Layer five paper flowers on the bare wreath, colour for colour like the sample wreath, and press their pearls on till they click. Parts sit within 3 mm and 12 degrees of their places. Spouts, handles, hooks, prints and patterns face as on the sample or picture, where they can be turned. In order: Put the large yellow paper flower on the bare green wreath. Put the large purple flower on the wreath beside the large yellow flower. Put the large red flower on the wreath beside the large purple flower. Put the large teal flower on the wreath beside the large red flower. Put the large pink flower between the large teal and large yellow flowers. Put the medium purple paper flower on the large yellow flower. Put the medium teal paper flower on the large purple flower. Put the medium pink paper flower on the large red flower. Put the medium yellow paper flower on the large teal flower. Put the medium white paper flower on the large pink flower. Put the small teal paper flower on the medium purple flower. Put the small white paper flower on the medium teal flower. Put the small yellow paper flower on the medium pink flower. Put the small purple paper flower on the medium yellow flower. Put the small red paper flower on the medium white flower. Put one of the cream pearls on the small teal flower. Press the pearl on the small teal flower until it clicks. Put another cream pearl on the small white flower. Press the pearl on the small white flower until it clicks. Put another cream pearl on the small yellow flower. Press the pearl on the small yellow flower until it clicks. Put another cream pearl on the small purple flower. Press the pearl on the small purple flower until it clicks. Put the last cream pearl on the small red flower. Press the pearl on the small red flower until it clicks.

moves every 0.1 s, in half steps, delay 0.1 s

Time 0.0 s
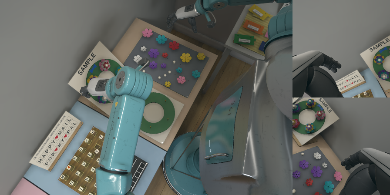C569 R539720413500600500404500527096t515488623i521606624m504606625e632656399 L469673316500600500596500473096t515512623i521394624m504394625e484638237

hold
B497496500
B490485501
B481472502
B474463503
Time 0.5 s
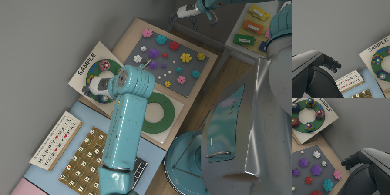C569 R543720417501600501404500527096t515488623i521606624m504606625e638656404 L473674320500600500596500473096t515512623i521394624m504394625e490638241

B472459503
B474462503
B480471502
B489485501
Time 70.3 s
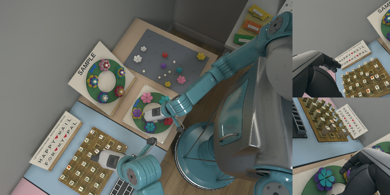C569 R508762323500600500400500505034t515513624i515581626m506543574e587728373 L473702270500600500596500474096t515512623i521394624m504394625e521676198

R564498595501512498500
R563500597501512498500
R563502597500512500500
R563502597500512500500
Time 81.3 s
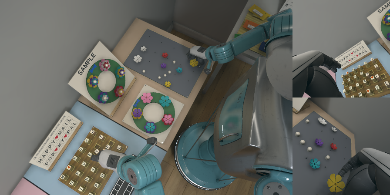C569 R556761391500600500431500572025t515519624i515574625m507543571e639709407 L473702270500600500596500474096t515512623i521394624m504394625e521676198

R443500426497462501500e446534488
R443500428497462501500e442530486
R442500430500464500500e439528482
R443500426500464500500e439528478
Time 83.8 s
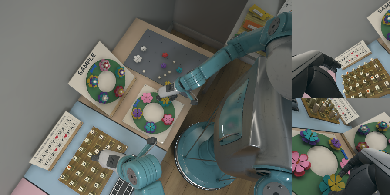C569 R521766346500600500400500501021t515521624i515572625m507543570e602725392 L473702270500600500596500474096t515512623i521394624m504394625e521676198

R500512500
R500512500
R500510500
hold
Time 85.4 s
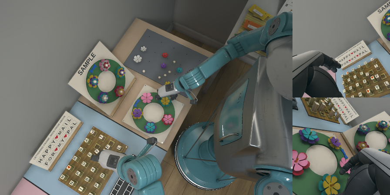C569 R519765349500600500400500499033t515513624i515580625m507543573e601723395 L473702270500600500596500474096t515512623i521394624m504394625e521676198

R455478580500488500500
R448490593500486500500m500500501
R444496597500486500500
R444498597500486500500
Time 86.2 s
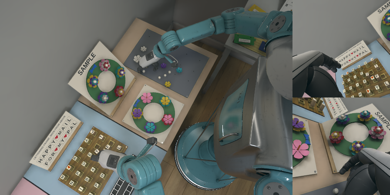C569 R497762388500600500402500480034t515512624i515581625m506543574e590707414 L473702270500600500596500474096t515512623i521394624m504394625e521676198

R449510591502488501500
R454518577502488501500
R467530555500490500500
R480538535500494500500
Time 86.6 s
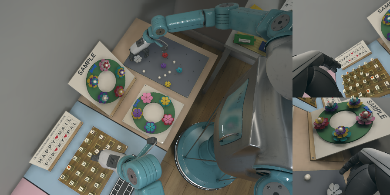C569 R488765404500600499404500472034t515512624i515581625m506543574e580703413 L473702270500600500596500474096t515512623i521394624m504394625e521676198

R491536518
R496524507
R501512503
hold
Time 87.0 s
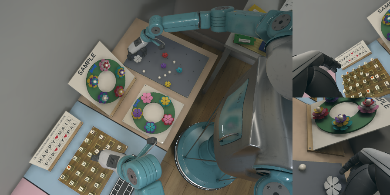C569 R487770407500600500404500471034t515512624i515581625m506543574e578704411 L473702270500600500596500474096t515512623i521394624m504394625e521676198

hold
hold
R500510500t500505500i500495500
R500518500
R500514500t500505500i500495500
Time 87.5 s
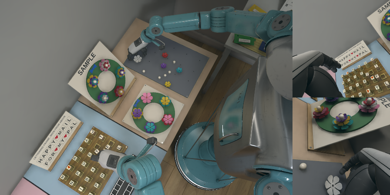C569 R487771407500600500404500471033t515513624i515580625m506543574e578704410 L473702270500600500596500474096t515512623i521394624m504394625e521676198

R500504500t500504500i500495500
Rt500504500i500495500
Rt500499500i500499500
Rt500502500i500499500m500500499
R500498500m500500498
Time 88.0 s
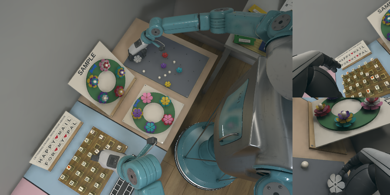C569 R487773406500600500404500471026t515517624i515574625m507543574e577705409 L473702270500600500596500474096t515512623i521394624m504394625e521676198

R500488500t500504500i500497500m500500497
R503474495
R514456482500504500500i500496499
R528448463500506500500
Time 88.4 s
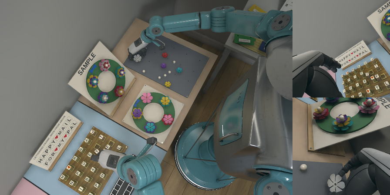C569 R488768405500600500404500472025t515519625i515574626m507543571e580704412 L473702270500600500596500474096t515512623i521394624m504394625e521676198

R544458437500510500500
R551476414500514500500m500500499
R547490400500516500500
R538496396498518499500
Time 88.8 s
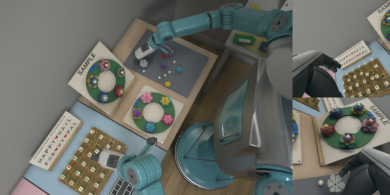C569 R497762389500600501402500481024t515518625i515573625m507543570e590707414 L473702270500600500596500474096t515512623i521394624m504394625e521676198

R526500392498518499500
R515500391500516500500
R503502394500514500500
R494502402500514500500
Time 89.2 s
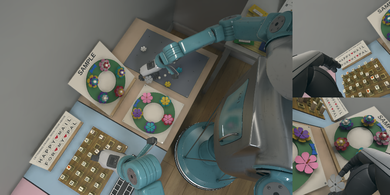C569 R501762366500600500400500493024t515519625i515572625m507543570e589716403 L473702270500600500596500474096t515512623i521394624m504394625e521676198

R490504419500512500500
R489506438500510500500e474518455
R491510461
R495510479500502500500
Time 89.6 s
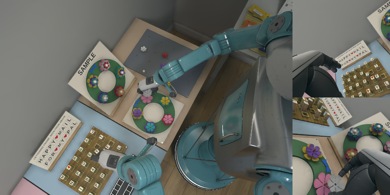C569 R498763352500600500400500500024t515519625i515572625m507543570e584720393 L473702270500600500596500474096t515512623i521394624m504394625e521676198

hold
R501504498
hold
hold
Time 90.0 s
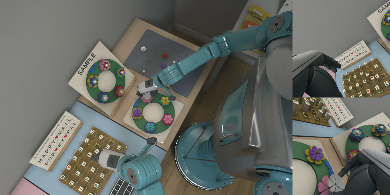C569 R498764351500600500400500501023t515519625i515572625m507543570e584721392 L473702271500600500596500474096t515512623i521394624m504394625e521676198

hold
R500502500
R499504502
R499506502
R500506500
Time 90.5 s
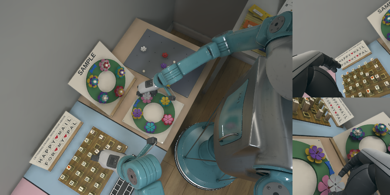C569 R498765352500600500400500501023t515519625i515572625m507543570e584721392 L473702270500600500596500474096t515512623i521394624m504394625e521676198

R500508500
R498510499
R498512499
R500514500
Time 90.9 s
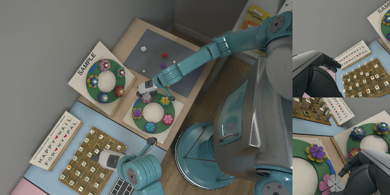C569 R498767351500600500400500500023t515519625i515572625m507543570e584721391 L473702270500600500596500474096t515512623i521394624m504394625e521676198

R500512500t500503499i501498500
R500510500
hold
hold
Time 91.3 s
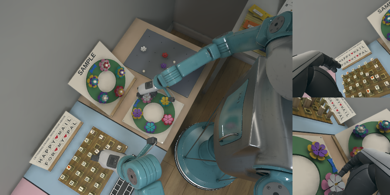C569 R498769352500600500400500500022t515520624i516572625m507543570e584722391 L473702270500600500596500474096t515512623i521394624m504394625e521676198

hold
R500502500t500501500i500499500
Rt500499500i500501500
R500502500
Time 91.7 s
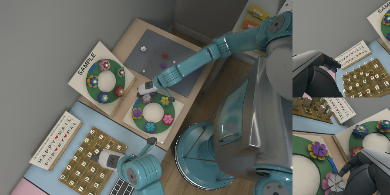C569 R498769352500600500400500500023t515520624i516573625m507543570e584722391 L473702270500600500596500474096t515512623i521394624m504394625e521676198

R500502500t500498500i500502500
R500500500t500497500i500502500
R500496500t500497500i500503500
R502486501t500497500i500504500
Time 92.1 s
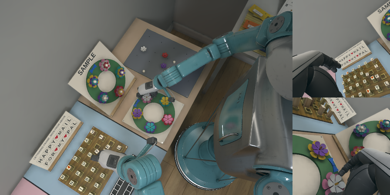C569 R498769351500600500400500500026t515517624i515575625m507543570e584722391 L473702270500600500596500474096t515512623i521394624m504394625e521676198

R508476506m500500502
R526468524500498500500i500502500m500500503
R547466544500494500500m500500503
R567478559498492499500i500501500
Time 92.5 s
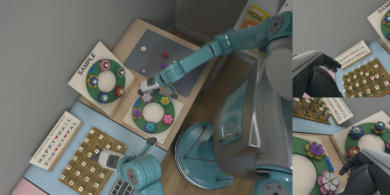C569 R503763356499600500400499499030t515515624i515578625m507543573e589720397 L473702270500600500596500474096t515512623i521394624m504394625e521676198

R577490569498492499500m500500501
R582498573501490498500t501499500
R582500573501490498500
R582502573500490500500t500499500e581430575
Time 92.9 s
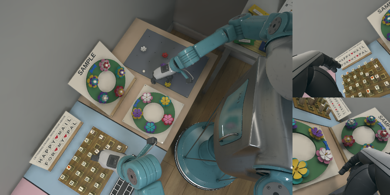C569 R520762371500600500400500492031t515515624i515579625m507543574e606712413 L473702270500600500596500474096t515512623i521394624m504394625e521676198

R582504573500490500500
R575510568500492500500
R567518559500494500500
R550530543499494497500
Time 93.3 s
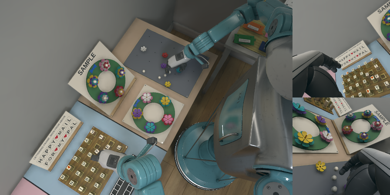C569 R536763385499600500401499486031t515514624i515579625m507543574e621695425 L473702271500600500596500474096t515512623i521394624m504394625e521676198

R530538529
R513534514
R504524505
R500512500
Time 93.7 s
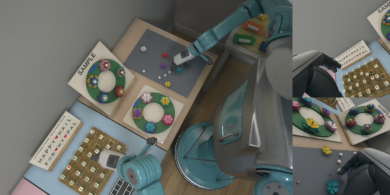C569 R540770389500600500401500484031t515514624i515579625m507543574e623694425 L473702270500600500596500474096t515512623i521394624m504394625e521676198

hold
hold
hold
R500512500500498500500t500505500i500495500
R500522500
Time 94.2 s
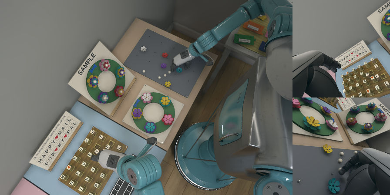C569 R540771389500600500401500484031t515514624i515579625m507543574e623695425 L473702270500600500596500474096t515512623i521394624m504394625e521676198

R500518500500498500500t500505500
Rt500504500i500496500
Rt500504500i500496500
Ri500496500
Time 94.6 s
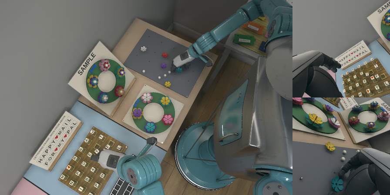C569 R540774389500600500402500483022t515520624i515573625m507543574e623696424 L473702270500600500596500474096t515512623i521394624m504394625e521676198

Rt500503500i500496500
Rt500503500i500496500
Rt500504500i500496500
Rt500504500i500496500
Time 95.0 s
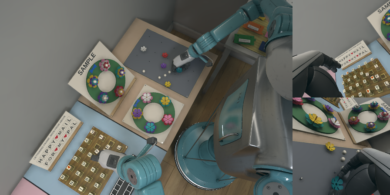C569 R540774389500600500402500483016t515524624i516568625m507543574e623696424 L473702270500600500596500474096t515512623i521394624m504394625e521676198

Rt500504500i500496500
Rt499500500i500499500
R500502500t500501499i500498499m500500499
R500500500t500503499i500497499m500501498
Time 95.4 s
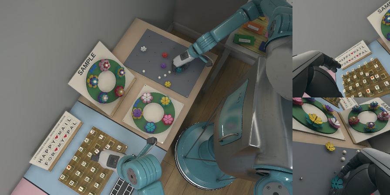C569 R540774389500600500402500483014t515525624i515566626m507543574e623696424 L473702270500600500596500474096t515512623i521394624m504394625e521676198

R500488500
R496474498m500500498
R487456486500498500500
R473444473500494500500
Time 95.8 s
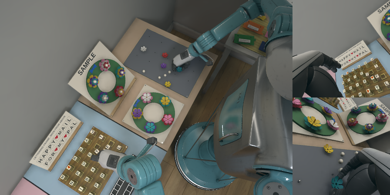C569 R539769388500600500402500482013t515526624i515565625m507544571e622694425 L473702270500600500596500474096t515512623i521394624m504394625e521676198

R454454449500490500500
R437472430500488500500
R426486420500488500500
R426494420500486500500
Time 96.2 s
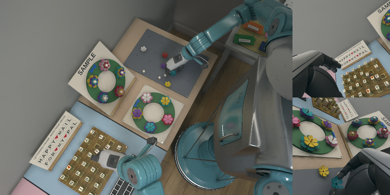C569 R527762375500600500403500475013t515526624i515565625m507543571e611703420 L473702270500600500596500474096t515512623i521394624m504394625e521676198

R426500420500486500500
R426500420499486502500
R425500419499486502500
R426498421500486500500
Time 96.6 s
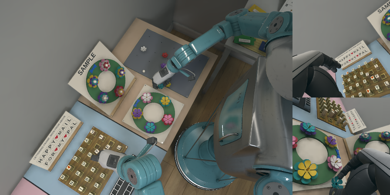C569 R511762358500600500406500465012t515527624i515565625m507543571e593713409 L473702270500600500596500474096t515512623i521394624m504394625e521676198

R426498420500486500500
R428500421499488502500
R431502424499488502500
R438502432502488501500
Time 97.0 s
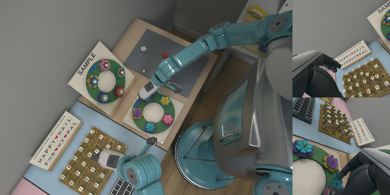C569 R498762343500600500410500457012t515527624i515565625m507543571e580716398 L473702270500600500596500474096t515512623i521394624m504394625e521676198

R450506445502490501500
R461508458499494502500
R475512474499496502500
R488512487
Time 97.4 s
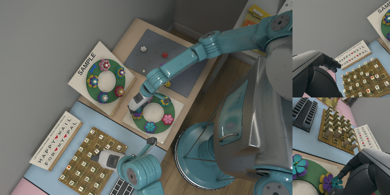C569 R488763332500600500413500451012t515527624i515565625m507543571e568715387 L473702270500600500596500474096t515512623i521394624m504394625e521676198

R496508495t500502500
hold
hold
hold
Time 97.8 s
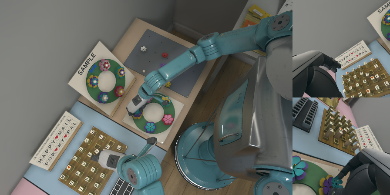C569 R487764331500600500413500451012t515527624i515565625m507543571e567715385 L473702270500600500596500474096t515512623i521394624m504394625e521676198

R499502502
R499504502
R500506500
R501508498
R500508500
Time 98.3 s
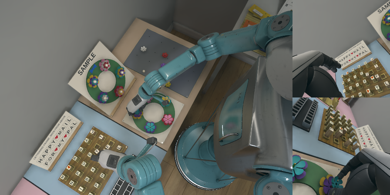C569 R487765332500600500413500451012t515527624i515565625m507543571e567715385 L473702270500600500596500474096t515512623i521394624m504394625e521676198

R500508500
R500508500
R500508500
hold
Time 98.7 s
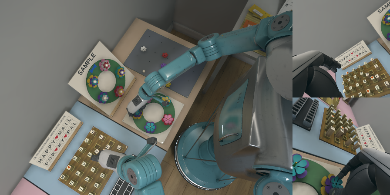C569 R487767331500600500413500451012t515527624i515565625m507543571e567715384 L473702270500600500596500474096t515512623i521394624m504394625e521676198

hold
hold
R500502500t500501500i500499500
Rt500499500i500501500
